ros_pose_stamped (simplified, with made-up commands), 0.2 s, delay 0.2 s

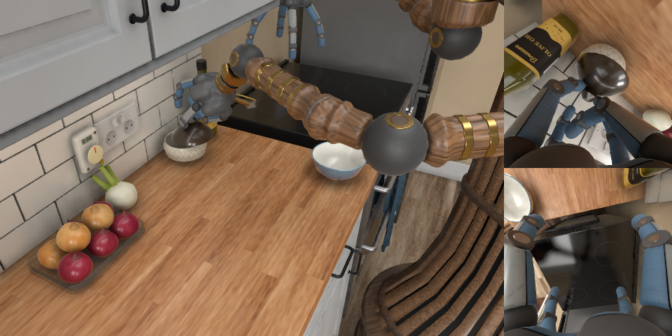R 477 -489 1194, 3 2 -100, -20 -98 -3, 195, tips 0 -110 179, 109 0 179, 0 109 179, -109 0 179. L 795 -385 1039, 43 -53 -73, -46 57 -68, 0, tips 0 -34 122, 25 3 181, 0 -52 179, -25 4 182. Camera 940 661 1588, -24 -79 -57, -95 30 0
right_pose: {position: {x: 0.4767, y: -0.4888, z: 1.1937}, orientation: {x: -0.995, y: 0.099, z: -0.012, w: 0.012}}
right_gripper: {position: 0.1954}
right_thumb: {thumb_x: 0.0000, thumb_y: -0.1096, thumb_z: 0.1789}
right_index: {index_x: 0.1094, index_y: 0.0000, index_z: 0.1790}
right_middle: {middle_x: 0.0000, middle_y: 0.1094, middle_z: 0.1790}
right_ring: {ring_x: -0.1094, ring_y: 0.0000, ring_z: 0.1790}
left_pose: {position: {x: 0.7949, y: -0.3850, z: 1.0391}, orientation: {x: -0.311, y: 0.876, z: -0.347, w: 0.123}}
left_gripper: {position: 0.0000}
left_thumb: {thumb_x: 0.0000, thumb_y: -0.0344, thumb_z: 0.1224}
left_index: {index_x: 0.0250, index_y: 0.0033, index_z: 0.1814}
left_middle: {middle_x: 0.0000, middle_y: -0.0523, middle_z: 0.1793}
left_ring: {ring_x: -0.0251, ring_y: 0.0038, ring_z: 0.1816}

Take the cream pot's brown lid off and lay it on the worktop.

right_pose: {position: {x: 0.4768, y: -0.4895, z: 1.1934}, orientation: {x: -0.995, y: 0.099, z: -0.013, w: 0.011}}
left_pose: {position: {x: 0.7916, y: -0.3818, z: 1.0406}, orientation: {x: -0.311, y: 0.877, z: -0.345, w: 0.121}}
left_thumb: {thumb_x: 0.0000, thumb_y: -0.0345, thumb_z: 0.1223}
left_index: {index_x: 0.0101, index_y: 0.0026, index_z: 0.1745}
left_middle: {middle_x: 0.0000, middle_y: -0.0520, middle_z: 0.1793}
left_ring: {ring_x: -0.0105, ring_y: 0.0027, ring_z: 0.1749}
